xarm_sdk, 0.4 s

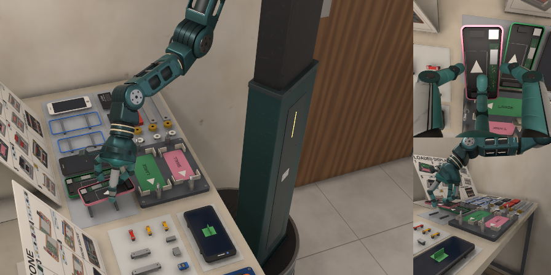R 75 526 63, 8 16 -98, 56 -82 -9, 51, tips 0 -45 153, 39 23 153, 9 -5 134. Base. Camera -661 1200 1030, 43 -64 -63, -82 -58 3
arm.set_servo_cartesian([74.7, 526.1, 62.7, -174.8, -8.7, 33.3])
arm.set_gripper_position(294)
arm.move_thumb(0.0, -45.4, 152.8)
arm.move_index(39.4, 22.7, 153.1)
arm.move_middle(9.4, -5.4, 134.0)
base.move(0.0, 0.0, 0.0)

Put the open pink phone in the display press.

arm.set_servo_cartesian([64.3, 444.5, 96.2, -174.9, -8.5, 63.9])
arm.set_gripper_position(210)
arm.move_thumb(0.0, -37.2, 151.6)
arm.move_index(28.1, 16.2, 151.0)
arm.move_middle(9.4, -5.8, 133.8)
base.move(0.3, 0.0, 0.0)
